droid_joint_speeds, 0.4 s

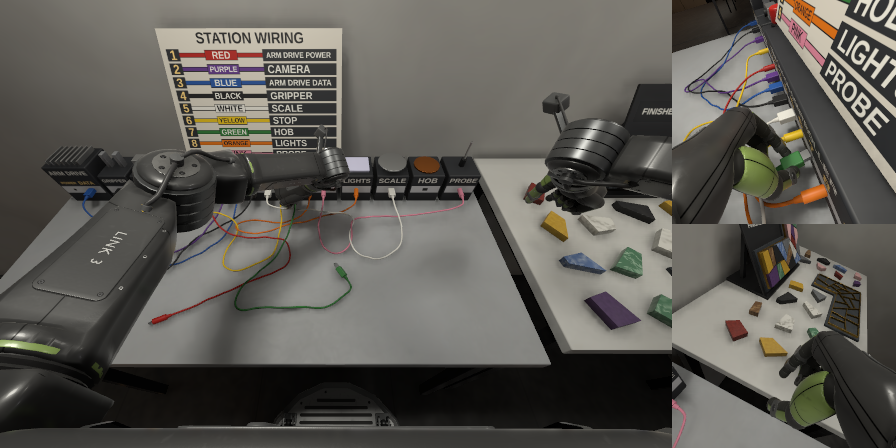R joints 116 68 -122 116 -125 91 -40, 477 -420 1024, 34 3 -94, 8 -100 0, 15, tips 14 25 125, 15 68 125, 7 43 74, -10 40 66, -22 39 60. L joints 83 2 -111 55 -121 91 -19, 626 116 880, 41 1 -91, 6 -100 1, 4, tips 17 -34 124, 16 -61 126, 7 -45 63, -10 -43 56, -22 -42 51. Torso joints 451. Base. Head 0 51. Camera 99 -2 1413, 62 0 -78, 0 -100 0

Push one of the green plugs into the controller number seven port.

[-0.01, -0.01, 0.00, -0.02, 0.00, -0.01, 0.00, 0.84, 0.000, 0.000, 0.000, 0.000, 0.000, 0.000, 0.000, 0.000, 0.000, 0.000, 0.000, 0.000, 0.000, 0.000, 0.000, -0.01, -0.03, 0.00, -0.10, 0.00, -0.03, -0.06, 1.00, 0.000, 0.000, 0.000, 0.000, 0.000, 0.000, 0.000, 0.000, 0.000, 0.000, 0.000, 0.000, 0.000, 0.000, 0.000, 0.000, 0.000, 0.000, 0.002, 0.00, 0.00]
